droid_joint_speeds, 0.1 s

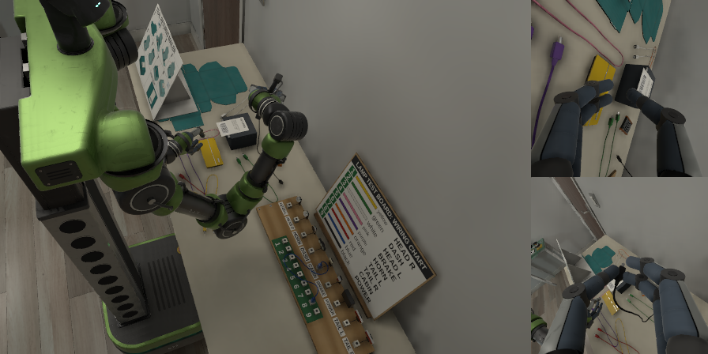R joints -10 26 130 87 -100 95, 485 58 457, 41 79 -46, 79 -56 -26, 6, tips 0 -9 146, 12 17 147, -12 10 145. L joints -63 -42 122 -93 -95 -87, 312 254 89, 65 50 -58, 56 21 80, 18, tips 0 18 145, 12 -17 146, -12 -17 146. Torso joints 604. Base. Camera 107 -749 1252, 27 53 -81, 93 -36 7

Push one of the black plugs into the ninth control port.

[0.00, 0.00, 0.00, 0.00, 0.00, 0.00, 1.00, 0.000, 0.000, 0.000, 0.000, 0.000, 0.000, 0.000, 0.000, 0.000, 0.00, 0.00, 0.00, 0.00, 0.00, 0.00, 0.86, 0.000, 0.000, 0.000, 0.000, 0.000, 0.000, 0.000, 0.000, 0.000, 0.000, 0.000, 0.000, 0.00]
